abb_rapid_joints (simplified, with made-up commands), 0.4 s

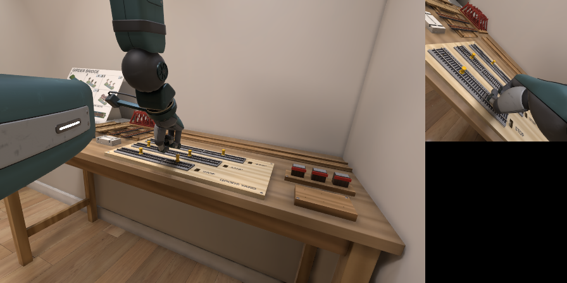R joints -69 33 137 -28 0, 199 402 37, 0 0 -100, 36 93 0, 0, tips 35 65 102, 20 42 63, 6 41 64. Torso joints 642. Base. Camera 280 -81 226, 6 96 -27, 100 -4 8
MoveAbsJ [-68.9,33.3,137.3,-27.6,0.2], v10, fine, tool0;
g_MoveTo 0.0;
Set_thumb [34.8,65.2,102.2];
Set_index [20.4,42.4,63.4];
Set_middle [5.9,40.5,64.0];
Set_torso [642.5];
Set_base [0.0,0.0,0.0];

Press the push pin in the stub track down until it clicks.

MoveAbsJ [-68.2,36.9,136.6,-30.3,0.1], v50, fine, tool0;
Set_thumb [34.8,65.5,102.7];
Set_index [20.5,42.4,63.2];
Set_middle [5.9,40.5,63.9];
Set_base [0.1,0.0,0.0];
